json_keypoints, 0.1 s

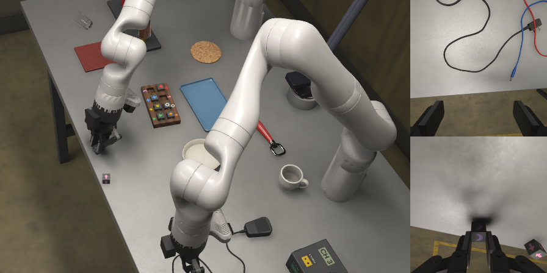R 653 24 891, 24 10 -96, -37 93 0, 19. L 583 475 1006, 0 0 -100, 0 100 0, 85. Camera 879 968 2173, -31 -54 -78, -93 36 12
{"right": {"points": [623.4, 11.9, 1006.4, 660.1, 6.0, 890.6, 645.5, 42.3, 890.7]}, "left": {"points": [582.9, 475.3, 1125.8, 583.0, 528.1, 1005.8, 583.0, 422.7, 1005.7]}}

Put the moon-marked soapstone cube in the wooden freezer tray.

{"right": {"points": [623.3, 11.9, 1013.3, 658.2, 10.5, 897.6, 647.3, 37.7, 897.7]}}
